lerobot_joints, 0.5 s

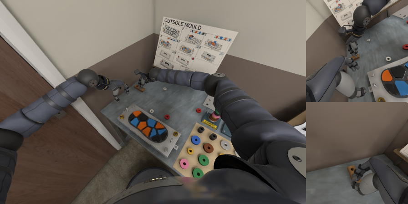R joints 73 24 -93 65 56 -36 69, 712 -73 78, 4 38 -92, 100 -7 1, 7, tips 16 34 124, 24 56 125, 6 54 125, -10 41 57, -22 41 51. L joints 64 35 -67 99 63 -63 20, 561 52 165, -6 -7 -100, -75 66 0, 56, tips 15 -11 125, 24 -81 126, 6 -83 126, -10 -40 66, -21 -39 59. Torso joints 726. Base. Head -14 52. Camera 123 -18 630, 60 -15 -79, -25 -97 0
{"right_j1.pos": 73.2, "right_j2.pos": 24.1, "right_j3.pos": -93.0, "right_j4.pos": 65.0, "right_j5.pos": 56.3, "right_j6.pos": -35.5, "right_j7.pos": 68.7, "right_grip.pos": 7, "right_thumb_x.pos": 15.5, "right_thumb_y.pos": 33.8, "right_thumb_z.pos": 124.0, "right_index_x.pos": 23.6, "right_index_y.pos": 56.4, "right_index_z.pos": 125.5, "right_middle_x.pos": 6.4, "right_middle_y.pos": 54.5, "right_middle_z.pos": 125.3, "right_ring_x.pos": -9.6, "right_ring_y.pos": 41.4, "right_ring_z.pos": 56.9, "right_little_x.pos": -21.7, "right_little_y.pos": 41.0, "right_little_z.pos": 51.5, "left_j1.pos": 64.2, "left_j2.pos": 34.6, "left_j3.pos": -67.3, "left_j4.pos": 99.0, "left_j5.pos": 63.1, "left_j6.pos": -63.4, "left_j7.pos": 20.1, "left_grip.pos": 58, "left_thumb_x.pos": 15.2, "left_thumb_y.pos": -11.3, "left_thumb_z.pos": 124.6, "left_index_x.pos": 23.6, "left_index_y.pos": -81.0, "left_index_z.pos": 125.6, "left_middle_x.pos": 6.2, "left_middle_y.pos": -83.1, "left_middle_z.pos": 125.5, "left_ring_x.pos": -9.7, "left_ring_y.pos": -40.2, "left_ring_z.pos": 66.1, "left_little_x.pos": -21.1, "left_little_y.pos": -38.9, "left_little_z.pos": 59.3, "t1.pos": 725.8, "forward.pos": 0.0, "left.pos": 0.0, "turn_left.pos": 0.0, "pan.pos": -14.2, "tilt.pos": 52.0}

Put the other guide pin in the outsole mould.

{"right_j1.pos": 73.4, "right_j2.pos": 44.4, "right_j3.pos": -95.3, "right_j4.pos": 88.1, "right_j5.pos": 90.7, "right_j6.pos": -31.3, "right_j7.pos": 13.2, "right_grip.pos": 0, "right_thumb_x.pos": 16.5, "right_thumb_y.pos": 45.2, "right_thumb_z.pos": 120.0, "right_index_x.pos": 22.4, "right_index_y.pos": 50.3, "right_index_z.pos": 122.6, "right_middle_x.pos": 5.8, "right_middle_y.pos": 48.8, "right_middle_z.pos": 123.0, "right_ring_x.pos": -10.2, "right_ring_y.pos": 41.9, "right_ring_z.pos": 56.3, "right_little_x.pos": -21.6, "right_little_y.pos": 41.7, "right_little_z.pos": 50.7, "left_j1.pos": 59.3, "left_j2.pos": 16.4, "left_j3.pos": -65.5, "left_j4.pos": 73.4, "left_j5.pos": 44.2, "left_j6.pos": -54.5, "left_j7.pos": 51.7, "left_grip.pos": 36, "left_thumb_x.pos": 15.2, "left_thumb_y.pos": -21.0, "left_thumb_z.pos": 124.5, "left_index_x.pos": 23.6, "left_index_y.pos": -70.2, "left_index_z.pos": 125.7, "left_middle_x.pos": 6.2, "left_middle_y.pos": -70.0, "left_middle_z.pos": 125.6, "left_ring_x.pos": -9.8, "left_ring_y.pos": -40.3, "left_ring_z.pos": 65.9, "left_little_x.pos": -20.9, "left_little_y.pos": -38.9, "left_little_z.pos": 59.3, "t1.pos": 725.6, "forward.pos": 0.0, "left.pos": 0.0, "turn_left.pos": 0.0, "pan.pos": -14.1, "tilt.pos": 52.0}
